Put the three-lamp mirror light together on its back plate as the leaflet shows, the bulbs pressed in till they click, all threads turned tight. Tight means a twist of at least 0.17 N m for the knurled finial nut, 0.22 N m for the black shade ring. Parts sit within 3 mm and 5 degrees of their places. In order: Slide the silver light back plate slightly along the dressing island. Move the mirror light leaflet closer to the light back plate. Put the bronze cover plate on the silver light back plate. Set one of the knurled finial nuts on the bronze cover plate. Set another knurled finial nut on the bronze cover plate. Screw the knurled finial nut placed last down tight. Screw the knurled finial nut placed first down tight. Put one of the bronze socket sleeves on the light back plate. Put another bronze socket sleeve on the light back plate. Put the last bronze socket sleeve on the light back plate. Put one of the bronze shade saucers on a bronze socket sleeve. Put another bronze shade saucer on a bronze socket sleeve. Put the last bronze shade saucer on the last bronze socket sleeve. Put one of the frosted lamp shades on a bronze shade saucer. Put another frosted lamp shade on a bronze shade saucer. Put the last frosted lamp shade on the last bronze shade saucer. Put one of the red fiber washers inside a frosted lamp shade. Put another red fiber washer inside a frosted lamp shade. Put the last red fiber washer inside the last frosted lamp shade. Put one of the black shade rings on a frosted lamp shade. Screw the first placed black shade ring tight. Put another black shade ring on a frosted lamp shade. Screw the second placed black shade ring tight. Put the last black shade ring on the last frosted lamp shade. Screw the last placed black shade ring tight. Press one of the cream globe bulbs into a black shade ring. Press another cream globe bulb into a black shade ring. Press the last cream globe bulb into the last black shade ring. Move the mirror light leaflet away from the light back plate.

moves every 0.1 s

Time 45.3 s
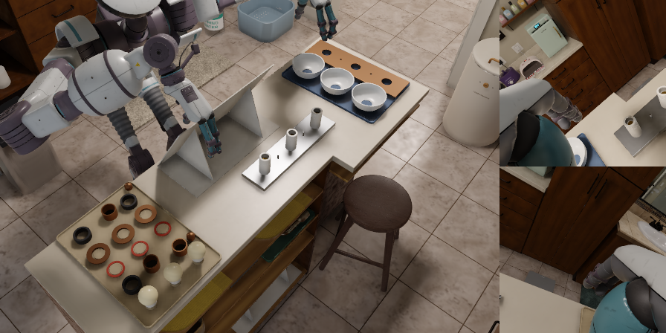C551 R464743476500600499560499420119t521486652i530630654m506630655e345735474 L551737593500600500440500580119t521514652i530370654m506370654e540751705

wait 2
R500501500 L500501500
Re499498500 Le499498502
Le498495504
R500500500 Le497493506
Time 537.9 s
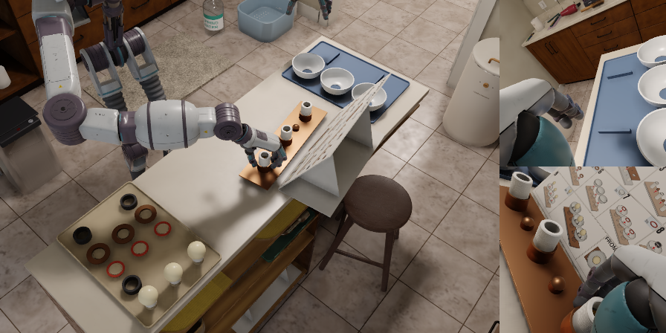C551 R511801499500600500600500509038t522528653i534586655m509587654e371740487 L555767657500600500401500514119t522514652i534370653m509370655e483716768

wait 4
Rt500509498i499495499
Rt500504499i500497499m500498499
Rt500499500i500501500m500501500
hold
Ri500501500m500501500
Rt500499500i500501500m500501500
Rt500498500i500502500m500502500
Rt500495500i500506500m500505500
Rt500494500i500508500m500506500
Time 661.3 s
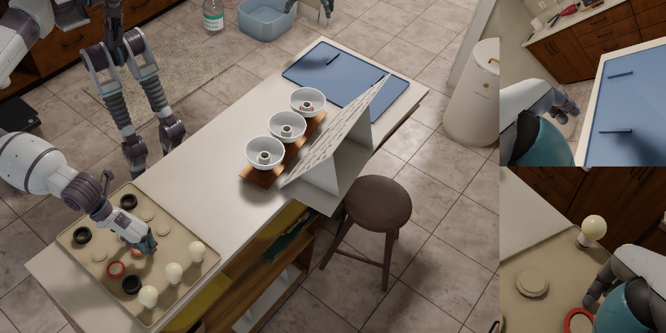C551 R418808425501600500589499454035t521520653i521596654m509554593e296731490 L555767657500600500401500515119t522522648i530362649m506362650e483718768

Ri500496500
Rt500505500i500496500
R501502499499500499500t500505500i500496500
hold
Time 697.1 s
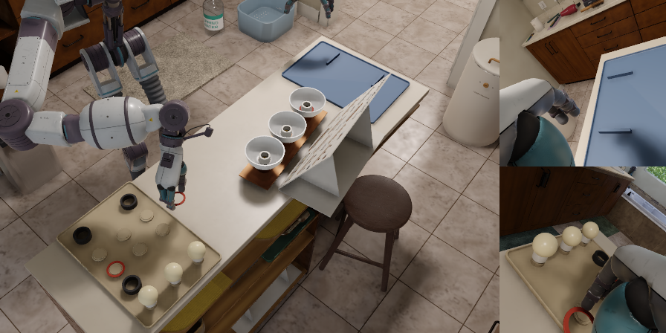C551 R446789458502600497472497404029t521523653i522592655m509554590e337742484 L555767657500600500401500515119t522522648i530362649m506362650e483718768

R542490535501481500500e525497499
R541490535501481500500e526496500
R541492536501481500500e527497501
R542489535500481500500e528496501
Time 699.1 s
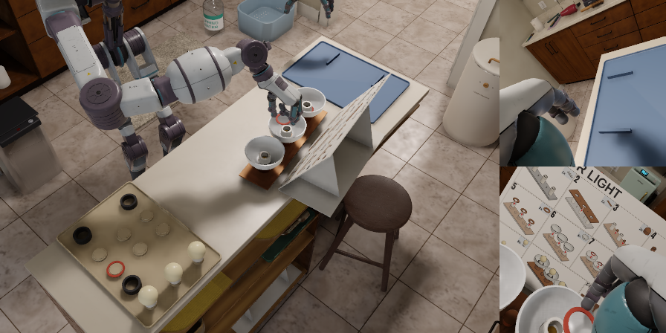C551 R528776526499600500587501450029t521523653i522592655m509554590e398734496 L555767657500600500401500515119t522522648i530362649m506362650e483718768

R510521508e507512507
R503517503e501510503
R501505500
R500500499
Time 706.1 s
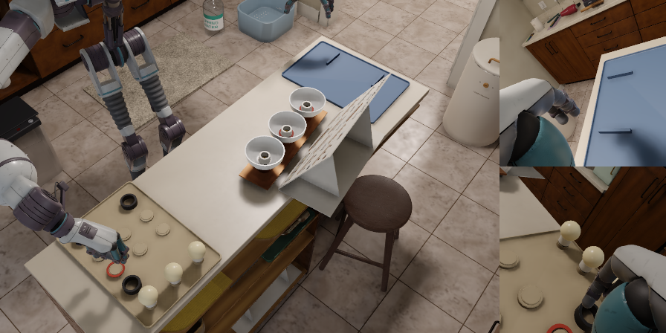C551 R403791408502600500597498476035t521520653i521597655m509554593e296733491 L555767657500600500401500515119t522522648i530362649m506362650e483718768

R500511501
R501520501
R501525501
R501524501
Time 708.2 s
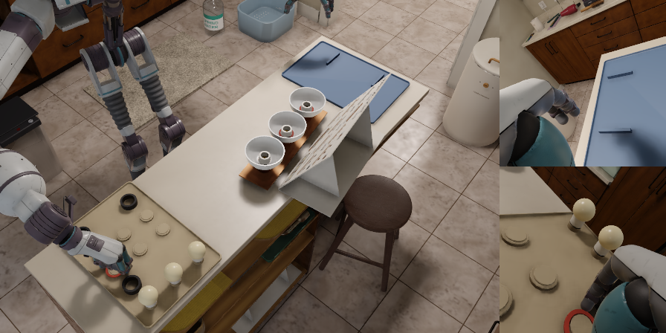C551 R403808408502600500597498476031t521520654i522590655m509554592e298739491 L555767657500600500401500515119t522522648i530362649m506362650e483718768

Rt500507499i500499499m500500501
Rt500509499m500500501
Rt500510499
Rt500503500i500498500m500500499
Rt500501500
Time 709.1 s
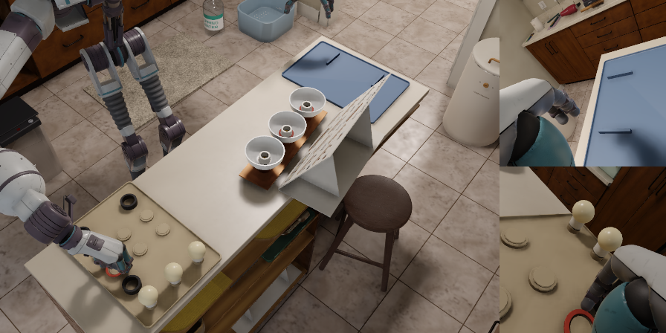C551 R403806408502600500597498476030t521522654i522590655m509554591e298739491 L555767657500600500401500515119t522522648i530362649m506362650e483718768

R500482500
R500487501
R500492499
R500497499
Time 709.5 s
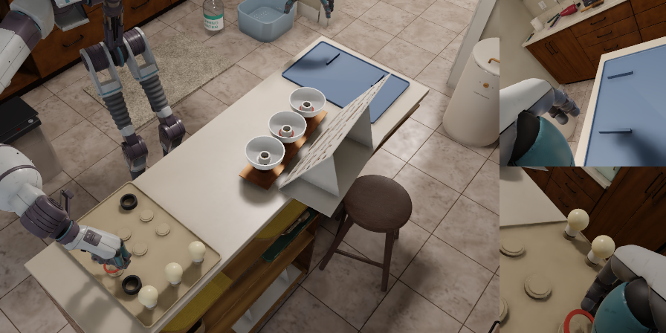C551 R403801408502600500597498476030t521522654i522590655m509554591e297736491 L555767657500600500401500515119t522522648i530362649m506362650e483718768

hold
hold
R504489504
R510479508
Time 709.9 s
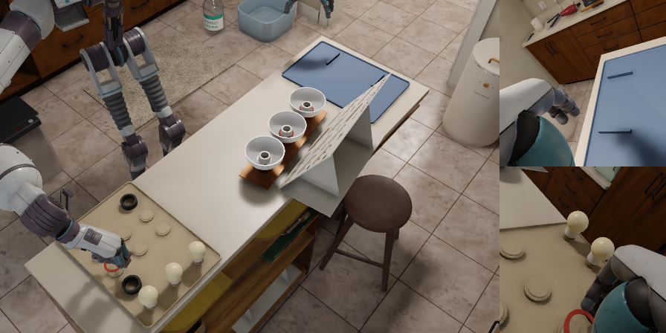C551 R404798409502600500597498476030t521522653i522590655m509554591e297736491 L555767657500600500401500515119t522522648i530362649m506362650e483718768

R521474518
R531479527500499501500
R540484533e508494496
R542490535e511495495
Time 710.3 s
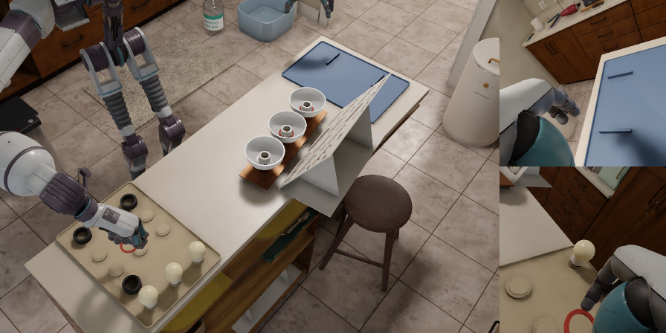C551 R417790420502600499597498477030t521522654i522590655m509554591e298733490 L555767657500600500401500515119t522522648i530362649m506362650e483718768

R542493536e513498495
R542494536e516500494
R543494536e519501494
R542494537501500500500e521501494
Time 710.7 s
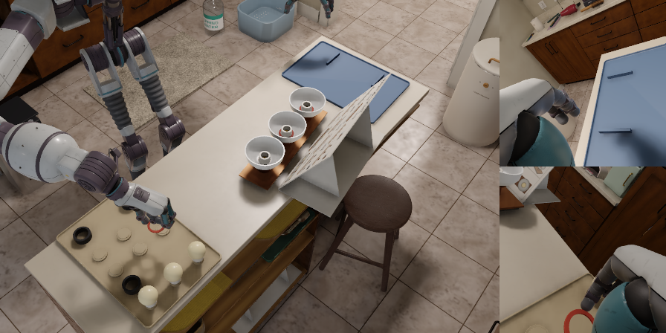C551 R435787435501600499597499477030t521522654i522590655m509554591e305733487 L555767657500600500401500515119t522522648i530362649m506362650e483718768

R542493537e523501494
R542495536e525501493
R543494536
R543493536
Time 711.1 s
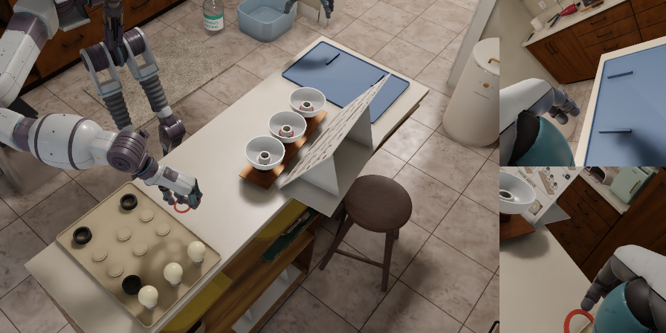C551 R453785450501600500597499477030t521522654i522590655m509554591e315733484 L555767657500600500401500515119t522522648i530362649m506362650e483718768

R542493536
R542494536e534500495
R542494536e536497495
R543493536e538499497
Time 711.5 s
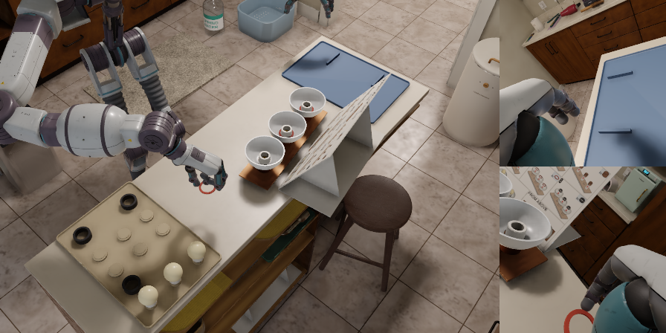C551 R470782464501600500597499477030t521522654i522590655m509554591e329733482 L555767657500600500401500515119t522522648i530362649m506362650e483718768

R542495536500500501500e540502498
R542494536e541501499
R542494536e541500500
R542492536e542499502
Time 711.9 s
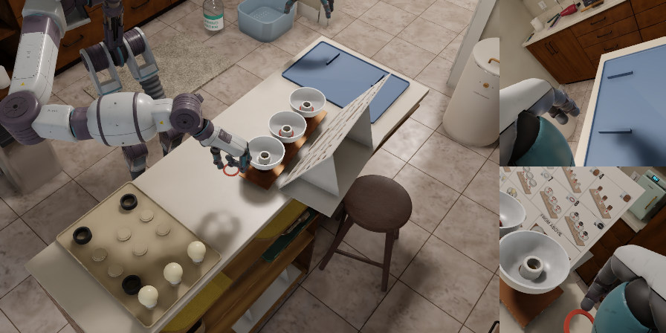C551 R488780479500600500597500476030t521522653i522590655m509554591e345733482 L555767657500600500401500515119t522522648i530362649m506362650e483718768

R542494536e543499504
R542495536e544499506
R542496536e544499508
R539499533
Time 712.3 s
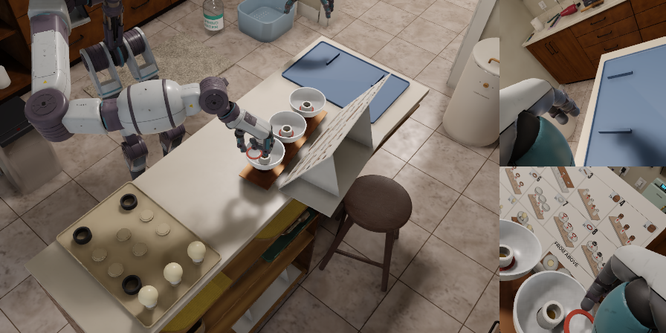C551 R503778492500600500597500477030t521522654i522590655m509554591e364733484 L555767657500600500401500515119t522522648i530362649m506362650e483718768

R529506525
R517512515
R507510506
hold
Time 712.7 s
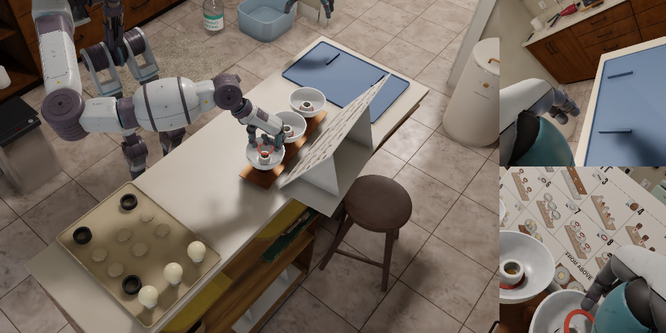C551 R512781499500600500597500476030t521522654i522590655m509554591e373735486 L555767657500600500401500515119t522522648i530362649m506362650e483718768

hold
hold
R500509501
R499516501
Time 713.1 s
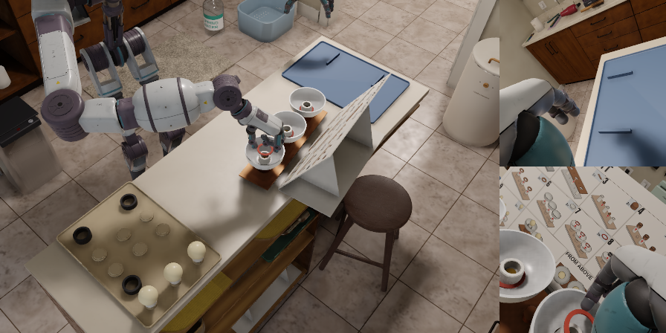C551 R512783499500600500597500477030t521522654i522590655m509554591e372736487 L555767657500600500401500515119t522522648i530362649m506362650e483718768

R499518501
R499512500
R500509500
R500508500
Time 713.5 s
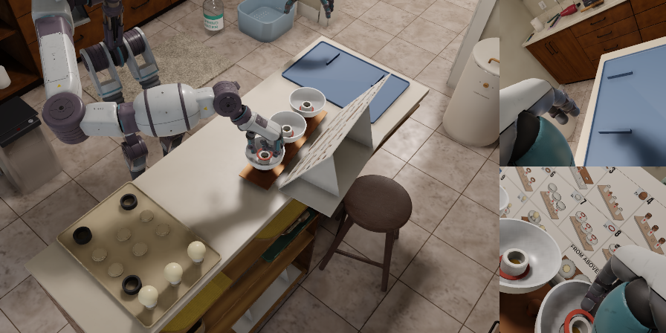C551 R512788499500600500597500477030t521522654i522590655m509554591e372739487 L555767657500600500401500515119t522522648i530362649m506362650e483718768

R500509500
R499510500e500501500
hold
Rt500502500m500500499
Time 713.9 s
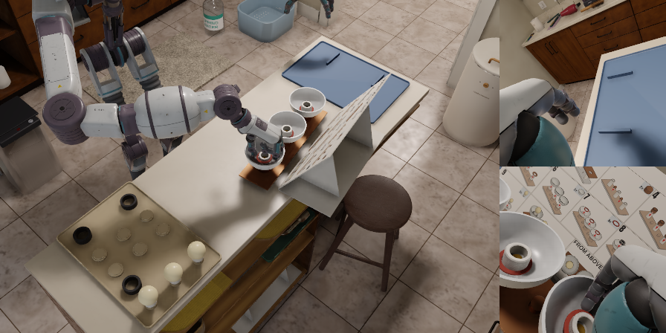C551 R512791499500600500597500477029t521523653i522590655m509554591e372740487 L555767657500600500401500515119t522522648i530362649m506362650e483718768

R500500500
hold
hold
R500500500500500501500
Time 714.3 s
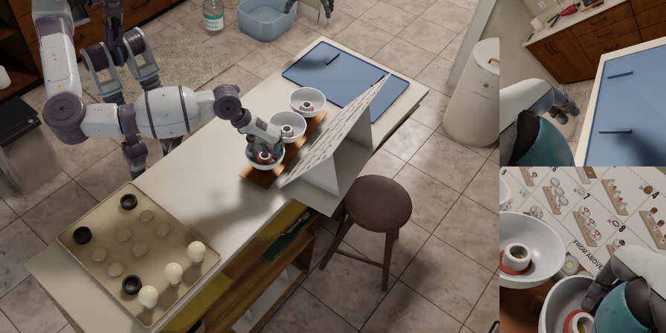C551 R512791499500600500597500477027t521524653i522590655m509554590e372740487 L555767657500600500401500515119t522522648i530362649m506362650e483718768

Rt500499500i500500499m500500501
Rt500497500i500503500m500500502
Rt500496500i499505500m500500503
hold
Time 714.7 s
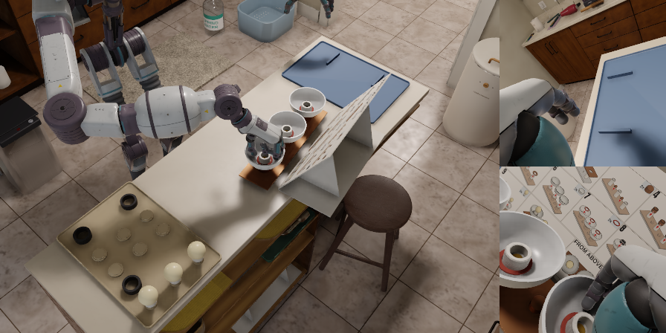C551 R512791499500600500597500477032t521522653i521594655m509554593e372740487 L555767657500600500401500515119t522522648i530362649m506362650e483718768

hold
Ri500501500
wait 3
R500487500
R499473499
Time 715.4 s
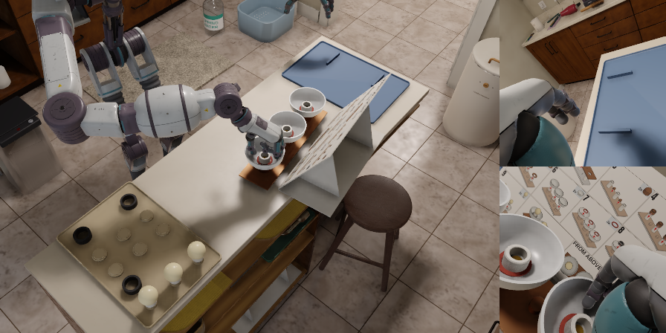C551 R512788499500600500597500477034t521520653i521595655m509554593e372739487 L555767657500600500401500515119t522522648i530362649m506362650e483718768

R491460497
R480460494t500499500i500502500
R465469489500501500500t500495500i500505500e467483488
R453482484500503500500e454489488
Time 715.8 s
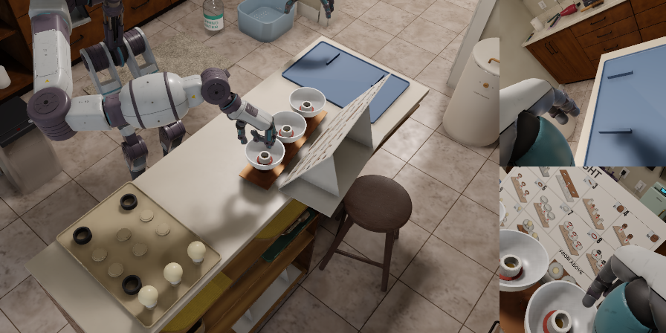C551 R502774496500600499597500476038t521518653i521598655m509554593e365732484 L555767657500600500401500515119t522522648i530362649m506362650e483718768

R445496482501504500500e446496491
R444502482501504500500e444500494
R444508482501504501500e444501497
R445512483501503501500e445502500
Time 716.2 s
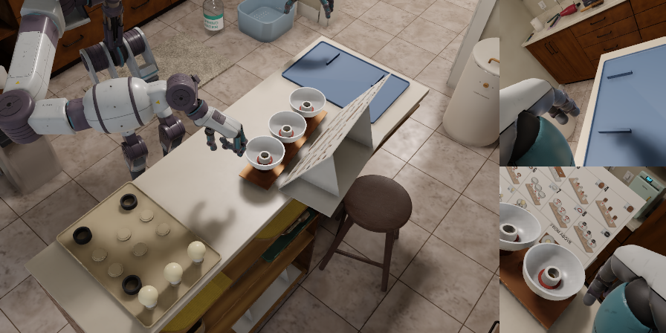C551 R481775490501600500596499471041t521516653i521600655m509554593e342732481 L555767657500600500401500515119t522522648i530362649m506362650e483718768

R446510483500503501500
R446511483500503501500
R446511482501503501500
R445511482501503501500e445497510
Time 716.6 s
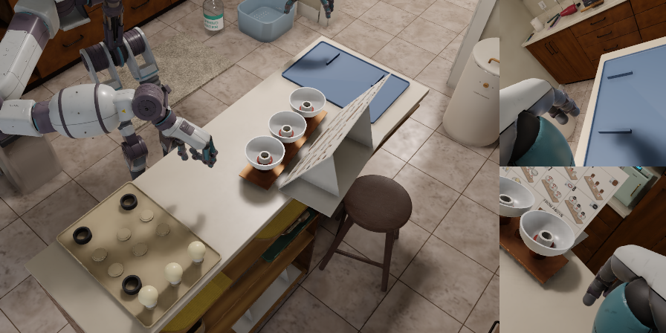C551 R456779482500600500594500466041t521516653i521600655m509554593e319732484 L555767657500600500401500515119t522522648i530362649m506362650e483718768

R445512483501503501500e446494512
R446510483500504500500e447493514
R446511483500504500500e448493517
R446511483500503501500e450492519
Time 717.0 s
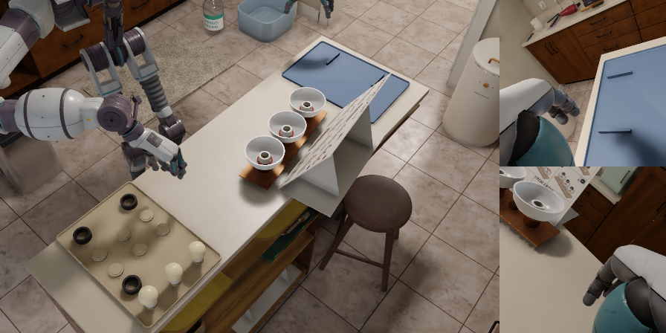C551 R434784475500600499592499461041t521516653i521600655m509554593e297730490 L555767657500600500401500515119t522522648i530362649m506362650e483718768

R447509482500503501500e453490520
R447511483501503500500e454490522
R449511484501503500500e457489523
R453508485500503500500
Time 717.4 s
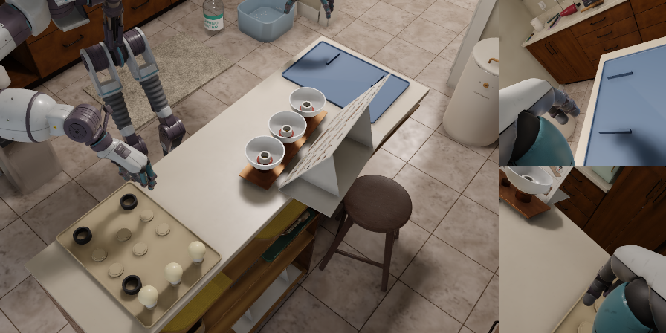C551 R415788469500600500591500458041t521516653i521600655m509554593e277726499 L555767657500600500401500515119t522522648i530362649m506362650e483718768

R465506489
R477505493
R489503496501501501500
hold
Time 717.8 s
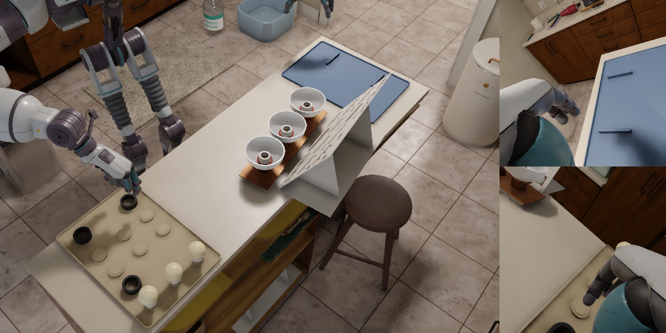C551 R403790466500600500590500456041t521516653i521600655m509554593e269723505 L555767657500600500401500515119t522522648i530362649m506362650e483718768

hold
hold
R500512500
R500524500
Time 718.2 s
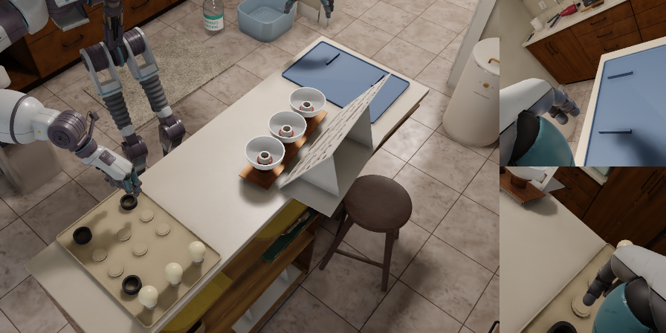C551 R403793466500600500590501456041t521516653i521600655m509554593e269723504 L555767657500600500401500515119t522522648i530362649m506362650e483718768

R500530501
R500527500
R500524500
R499521500
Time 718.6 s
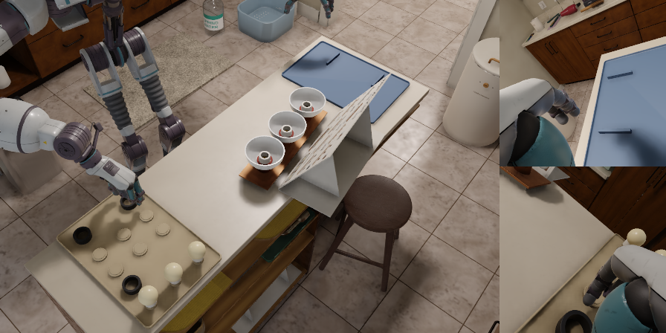C551 R404804466500600501590501456041t521516653i521600655m509554593e271727504 L555767657500600500401500515119t522522648i530362649m506362650e483718768

R500512500
hold
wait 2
Rt500505500i500497500
Rt500508500i500493500
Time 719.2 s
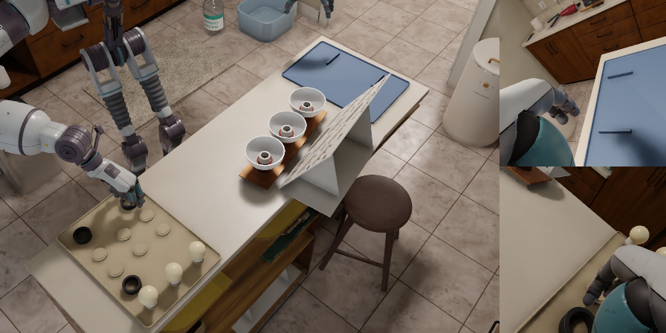C551 R404806466500600500590500456040t521517653i521599655m509554593e271728504 L555767657500600500401500515119t522522648i530362649m506362650e483718768

Rt500511500i500490500
Rt501505500i501494500
Rt501503499m500500499
Rt501505499i501494499m500500496
